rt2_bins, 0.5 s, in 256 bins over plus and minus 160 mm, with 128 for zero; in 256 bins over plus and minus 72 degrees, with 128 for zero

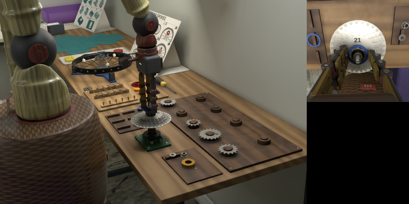R 381 51 943, 0 0 -100, 9 -100 0, 43. Camera -1 -1190 1487, 28 88 -38, 94 -32 -6

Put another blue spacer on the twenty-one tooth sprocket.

0 128 128 119 128 128 128 182
